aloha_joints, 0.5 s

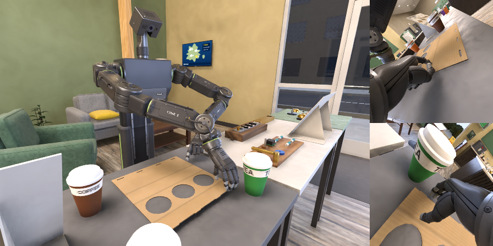R joints 75 5 -97 47 58 -49 50, 677 -8 35, -5 0 -100, 99 12 -5, 51, tips 13 8 105, 18 71 105, 4 71 105, -11 71 102, -23 73 92. L joints 53 50 -91 113 31 -22 30, 440 50 11, 16 -25 -96, -52 81 -29, 0, tips 28 -66 79, 24 -93 102, 5 -34 54, -8 -32 50, -18 -32 46. Torso joints 740. Base. Camera 1048 -441 387, -78 57 -26, 59 81 0
[0.931, 0.867, -1.581, 1.978, 0.546, -0.393, 0.516, 0.00, 0.028, -0.066, 0.079, 0.024, -0.093, 0.102, 0.005, -0.034, 0.054, -0.008, -0.032, 0.050, -0.018, -0.032, 0.046, 1.317, 0.082, -1.689, 0.825, 1.007, -0.856, 0.880, 0.63, 0.013, 0.008, 0.105, 0.018, 0.071, 0.105, 0.004, 0.071, 0.105, -0.011, 0.071, 0.102, -0.023, 0.073, 0.092, 0.740, 0.000, 0.000, 0.000]

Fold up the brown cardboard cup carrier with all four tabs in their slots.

[0.878, 0.834, -1.589, 1.876, 0.521, -0.317, 0.490, 0.00, 0.028, -0.066, 0.080, 0.024, -0.093, 0.102, 0.005, -0.033, 0.054, -0.008, -0.031, 0.050, -0.018, -0.032, 0.046, 1.279, 0.043, -1.690, 0.756, 0.991, -0.825, 0.878, 0.60, 0.013, 0.009, 0.105, 0.018, 0.069, 0.105, 0.004, 0.070, 0.105, -0.011, 0.071, 0.102, -0.024, 0.073, 0.092, 0.740, 0.000, 0.000, 0.000]
